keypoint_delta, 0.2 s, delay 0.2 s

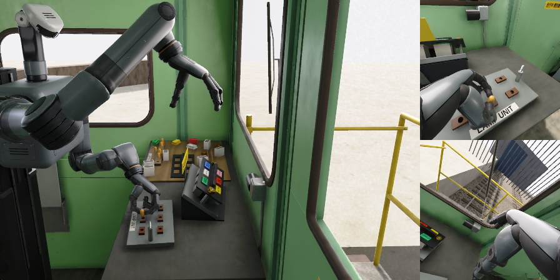R -37 210 947, 0 100 0, 100 0 -6, 96, tips 17 -13 122, 29 106 123, 6 107 125, -18 107 121. L -212 602 1039, -14 82 -56, -99 -12 6, 2, tips 17 -32 108, 25 -56 109, 6 -44 68, -13 -41 60. Base. Camera 639, 0 31 95, 100 -1 0

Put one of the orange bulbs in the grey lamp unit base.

R500500500 L499502500505500500496499500t500497499i500503498m500500500r500500500 B500500500
